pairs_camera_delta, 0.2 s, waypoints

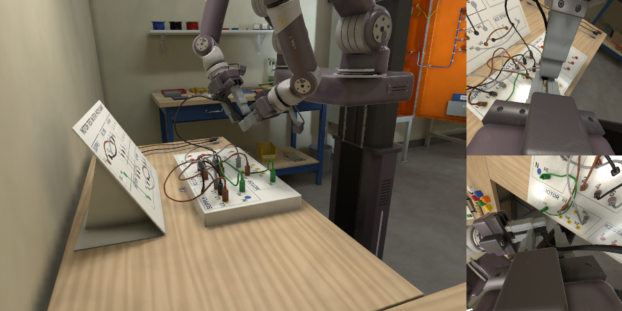R 19 -119 895, 45 89 -9, -62 38 69, 40. L 38 -88 886, -60 41 68, 64 -26 72, 12. Base. Camera 1210, -3 -95 -31

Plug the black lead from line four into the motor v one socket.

R: position x=+2 y=+7 z=-2 rotation rx=-0.2 ry=+0.1 rz=+0.2 | L: position x=+0 y=+0 z=+0 grip=-11 | base forward=+0 left=+0 turn_left=+0.0
